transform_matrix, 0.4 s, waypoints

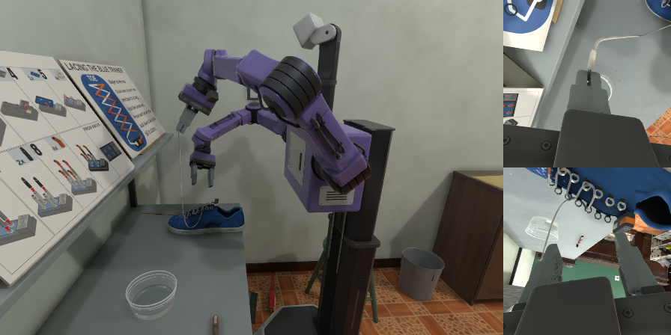R 461 -132 177, -2 70 -71, -89 -34 -30, 60. L 502 55 427, 51 1 -86, -84 -22 -50, 2. Base. Camera 379 862 567, -11 -94 -31, -99 10 2
right matrix: 0.457 -0.889 -0.024 0.461 -0.627 -0.341 0.700 -0.132 -0.631 -0.305 -0.713 0.177; gripper: 0.060
left matrix: 0.192 -0.836 0.514 0.502 -0.976 -0.217 0.011 0.055 0.103 -0.504 -0.857 0.427; gripper: 0.002
base: 0.000 0.000 0.000

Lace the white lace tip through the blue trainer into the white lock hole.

right matrix: 0.869 -0.494 -0.027 0.459 -0.391 -0.720 0.573 -0.152 -0.303 -0.488 -0.819 0.167
left matrix: 0.428 -0.819 0.383 0.520 -0.881 -0.472 -0.025 0.090 0.201 -0.327 -0.923 0.307; gripper: 0.000
base: 0.000 0.000 -0.001
